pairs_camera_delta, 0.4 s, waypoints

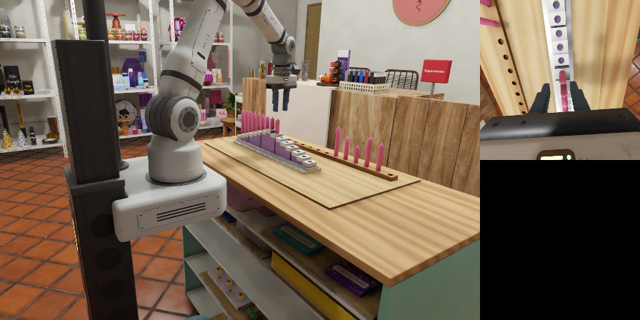R 152 -197 1263, -1 95 31, -86 16 -49, 34. Base. Camera 409, 1 -95 -31

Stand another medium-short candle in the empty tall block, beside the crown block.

position x=+83 y=-8 z=-35 rotation rx=-0.1 ry=-0.1 rz=+0.1 | base forward=+0 left=+0 turn_left=+0.0
